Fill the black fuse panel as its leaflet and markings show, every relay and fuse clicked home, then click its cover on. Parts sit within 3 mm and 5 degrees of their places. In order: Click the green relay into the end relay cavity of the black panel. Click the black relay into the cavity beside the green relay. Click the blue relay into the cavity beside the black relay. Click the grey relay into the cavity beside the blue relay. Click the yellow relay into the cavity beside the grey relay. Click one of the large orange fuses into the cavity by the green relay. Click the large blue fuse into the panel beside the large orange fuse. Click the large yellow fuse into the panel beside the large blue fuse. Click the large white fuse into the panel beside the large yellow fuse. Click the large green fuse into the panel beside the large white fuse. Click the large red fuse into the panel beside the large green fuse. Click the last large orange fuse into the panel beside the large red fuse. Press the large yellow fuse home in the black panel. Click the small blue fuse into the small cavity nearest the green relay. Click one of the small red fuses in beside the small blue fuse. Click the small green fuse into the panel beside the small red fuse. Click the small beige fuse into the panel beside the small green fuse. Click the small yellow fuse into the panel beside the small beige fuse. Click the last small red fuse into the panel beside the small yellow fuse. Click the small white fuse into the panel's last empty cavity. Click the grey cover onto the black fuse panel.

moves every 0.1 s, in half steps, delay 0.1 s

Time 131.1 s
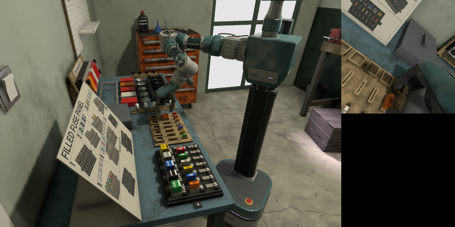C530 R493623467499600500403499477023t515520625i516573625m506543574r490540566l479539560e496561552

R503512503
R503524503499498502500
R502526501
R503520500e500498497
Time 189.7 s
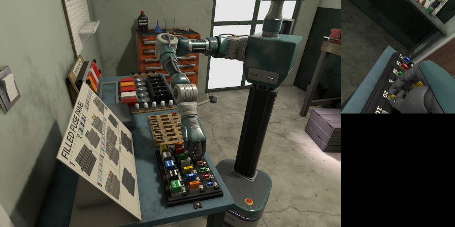C530 R524628395502600493524493403000t515541624i525555626m507555625r490543556l478542551e494557497

R503500503
hold
R502500501t503519492i497489495m498491495
hold
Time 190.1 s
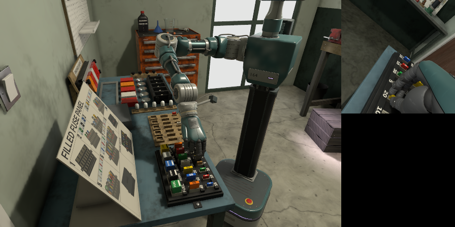C530 R524628395502600493524493403000t515540624i524555626m507555625r490543556l478542551e494557497

Rt502514495i498492497m499493497
Rt501505498i499497499m500498499
R502498501t500499500i500501500m501500500
Rt500499500i500501500m501501500
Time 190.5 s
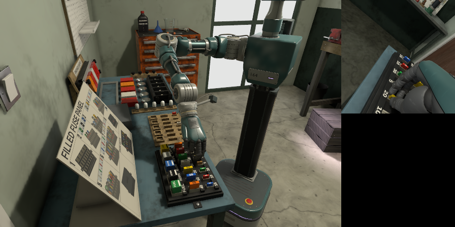C530 R524628395502600493524493403001t515539625i525555626m506556625r490543556l478542551e494557497

Rt500499500i500502500m501502500
Rt500498500i500502500m500503500
Rt500494500i500505500m500506500r500499501l500499501
Ri499504500r500500503l500500503
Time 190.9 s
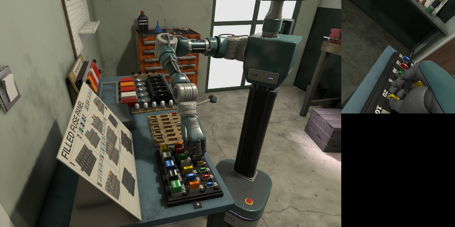C530 R523628395502600493524493403006t515537625i525558626m507559626r490543556l478542551e494557497

Rm500502500r500499504l500499504
Rr500499503l501498506
Rm499499500r500498506
Rl500499502
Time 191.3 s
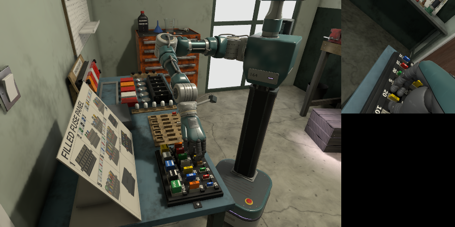C530 R523628395502600493524493403014t515532625i524562626m507562626r490542560l478540556e494557497

R503498500r500499505l500500502
R503496500r500500502
R503492503i500499500
R502480510l501499501
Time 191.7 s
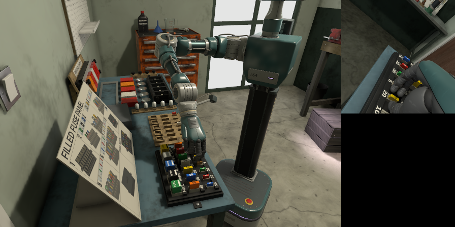C530 R523627395502600493524493403014t515532625i524562626m506562626r490540566l478540559e494557497

R498470520
R494476543
R489488567e487494566
R483496586e488494583
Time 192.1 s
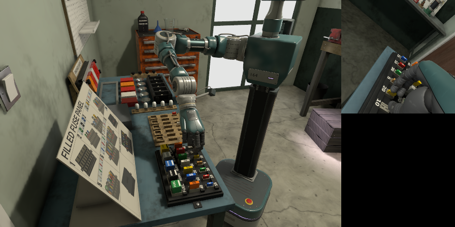C530 R522623402502600493524493403014t515532625i524561626m506562626r490541566l479539560e493555503

R481498595
R482500599
R482500599
R482500599
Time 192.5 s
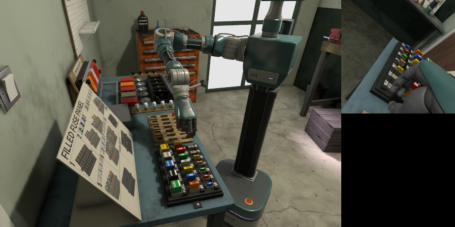C530 R517622422502600493524492403014t515532625i524561626m506562626r490541566l479539560e491555523

R482500599
R482500599
R481500598
R481500598
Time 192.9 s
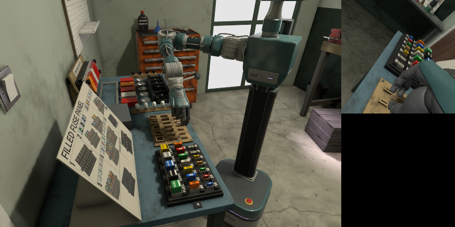C530 R513622444501600493524492403014t515532625i524561626m506562626r490541566l479539560e495560547

R481500598
R481500598
R479500596
R481506585
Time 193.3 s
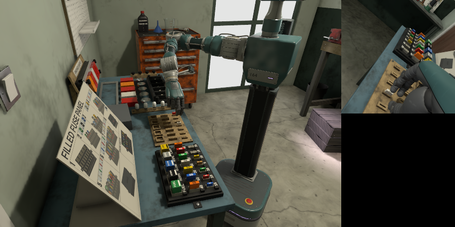C530 R508622465501600493524492403014t515532625i524561626m506562626r490541566l479539560e505565569

R486512570e553528557
R492520546e535518536
R496524526e518508516
R499518510503502500500
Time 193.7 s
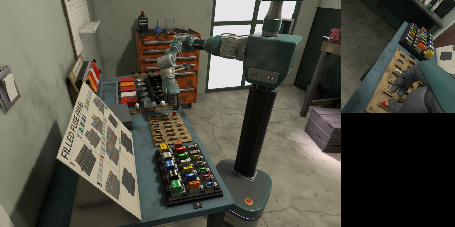C530 R505625478501600493524492403014t515532625i524561626m506562626r490541566l479539560e516570581

hold
hold
hold
R501506498500498500500
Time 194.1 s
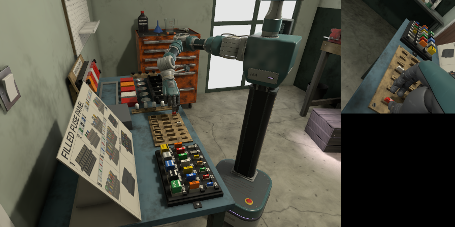C530 R505627479502600493523493403014t515532625i524561626m506562626r490541566l479539560e517570582

R501514498
R501520498
R503518500
R504512501
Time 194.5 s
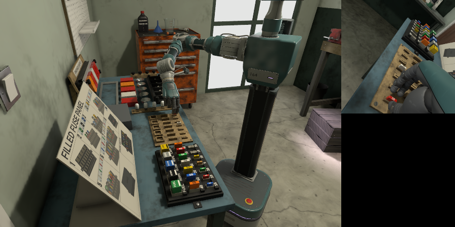C530 R504630478502600493524493403014t515532625i524561626m506562626r490541566l479539560e516570581

hold
hold
Rt500504500i500495500m500497500
Rt500506500i500493500m500494500
Ri500493500
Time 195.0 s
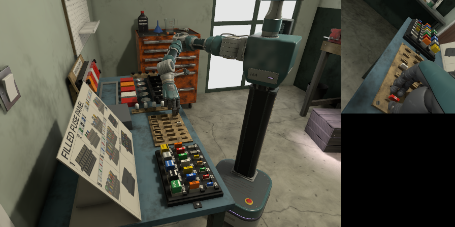C530 R505631478502600493524493403013t515533625i524560626m506561626r490541566l479539560e516570581

Rt500506500i500493499m500494500
R501494498t500502500m500494500
R501478498t500504499m500498499
R504460495t501510496i498495498m500497497r500500499l500500499
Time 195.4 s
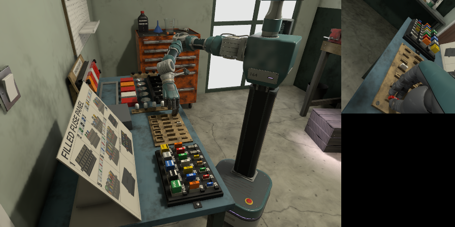C530 R504631478502600493524493403002t515537626i524553626m506555626r490541566l479539560e516570581

R510452474t502516494i498493497m500496496r500500497l500500497
R515458447t502517494m500494497l501500497
R522476418i498492497m499493497r500500497
R525492399r500500497l501501497
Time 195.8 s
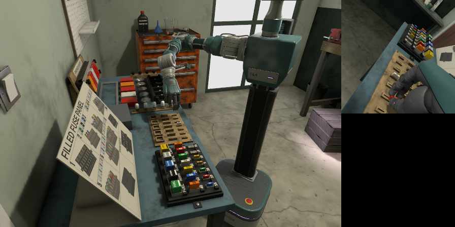C530 R506622473502600493524493403001t515538624i524553626m507555625r490540563l479539557e512568578

R526498392
R527498393i498491497r500500497
R528498392r499500497l500500498e452468388
R527500393
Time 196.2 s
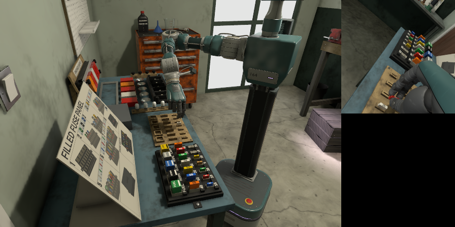C530 R511621451502600494524494403000t515539624i524553626m506555625r491540560l480540554e498562557

R524498394
R526498395r500501498l500501498
R527498393
R526500395e496488390
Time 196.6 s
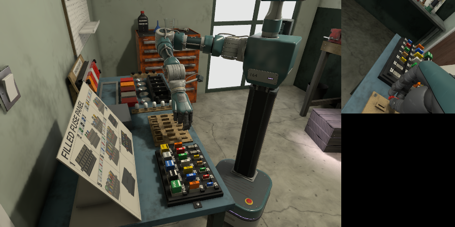C530 R516621428502600494524494403000t515538625i525553626m506555625r490540558l479540552e491556532

R524502406e502490403
R520504422r500502499l500501499e506498420
R513512445e507504440
R508516467
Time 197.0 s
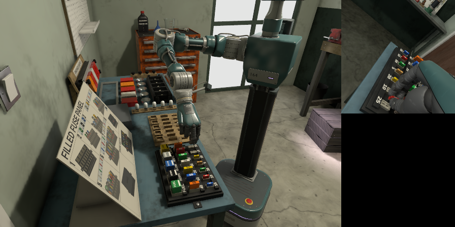C530 R521622407502600494524494403000t515538625i525553626m506555625r490541556l479541551e492554510

R505512486
hold
hold
hold
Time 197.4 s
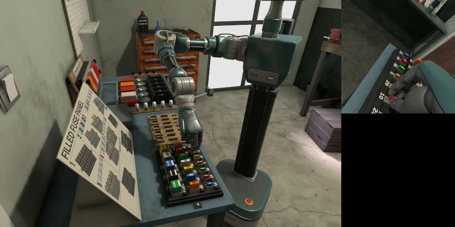C530 R522625403502600494524493403000t515538625i525553626m506555625r490543556l478542550e492554505

R504500501499512502500
R504502501500522500500
R504502501500516500500
R504502501500506500500t503515494i497491496
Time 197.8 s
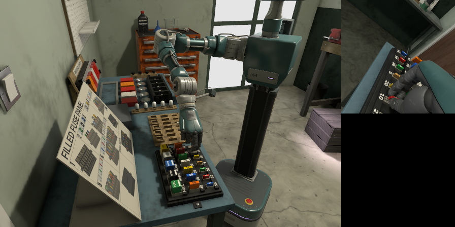C530 R522625403501600493516493402000t515538625i525553626m506555625r490543556l478542550e493553505

hold
hold
R503500500t503518493i497490496
R503504500t504522491i496488495m500491495
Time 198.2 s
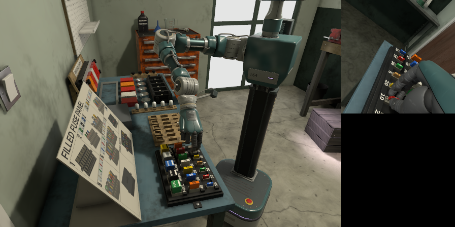C530 R522625403501600493513493401000t515538624i525552626m506555625r490543556l478542550e493554505

R503508500t504523491
R503510500i496487495
R504512501
R504516501
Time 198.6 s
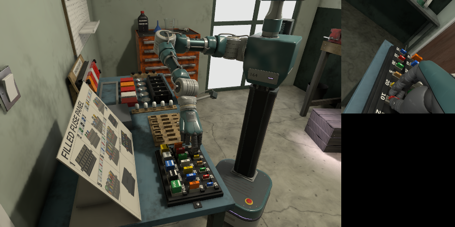C530 R522626403501600493513493401000t515539624i523553626m507554625r490543556l478542550e493554504

R502520501
R502524501
hold
Rt502522491i497488495m498490496
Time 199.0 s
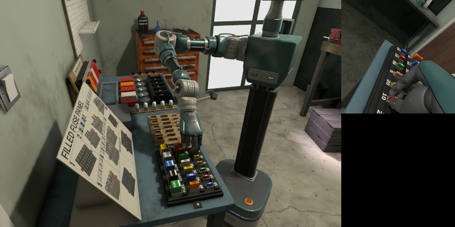C530 R522627402501600492513492401000t515539624i523552626m507554624r490543556l478542550e493555504

R500512503
R500500503
hold
R502500501
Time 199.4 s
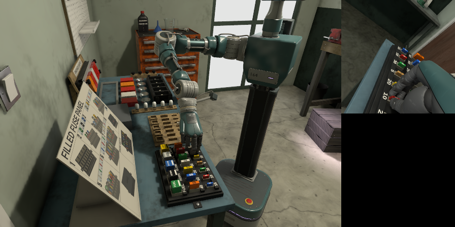C530 R522628402502600493513493401000t514539624i523552626m505554625r490543556l478542550e493555504

hold
hold
Rt502511496i499494497m500495497
R502498501t500499500i500499500m500499500
